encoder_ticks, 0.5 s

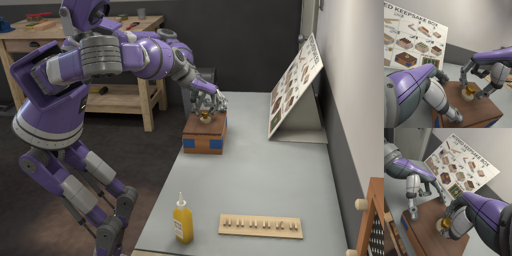R joints 144 34 -117 116 69 -49 66, 512 -27 977, 0 0 -100, 89 46 0, 33, tips 15 23 125, 24 71 126, 6 71 125, -10 40 66. L joints 100 59 -89 123 27 -28 115, 510 39 953, 7 -79 -61, -100 -4 -7, 88, tips 19 4 125, 23 -99 126, 9 -99 125, -10 -41 65. Torso joints 396. Base. Camera 740 -1145 1507, -21 86 -46, 98 21 -6
3689,2429,711,3363,2828,1489,2801,33,15,23,125,24,71,126,6,71,125,-10,40,66,3186,2719,1032,3450,2357,1724,3355,88,19,4,125,23,-99,126,9,-99,125,-10,-41,65,396,0,0,2048

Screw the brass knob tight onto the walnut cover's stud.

3524,2491,888,3191,3264,1509,1870,33,15,23,125,24,71,126,6,71,125,-10,40,65,3188,2717,1026,3446,2364,1723,3351,89,15,5,125,23,-99,126,6,-98,126,-10,-41,65,396,0,0,2048
